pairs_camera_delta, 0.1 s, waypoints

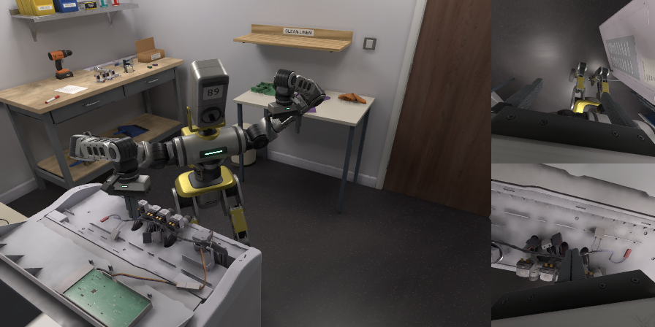R -336 150 994, -1 90 43, -100 -5 8, 0. L 143 -117 1261, 2 86 52, -93 20 -30, 110. Base. Camera 726, -2 -86 -52

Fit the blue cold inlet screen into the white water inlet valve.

R: position x=+17 y=-18 z=+14 rotation rx=-12.2 ry=+1.1 rz=+5.2 grip=-1 | L: position x=+0 y=+0 z=+0 | base forward=+0 left=+0 turn_left=+0.0
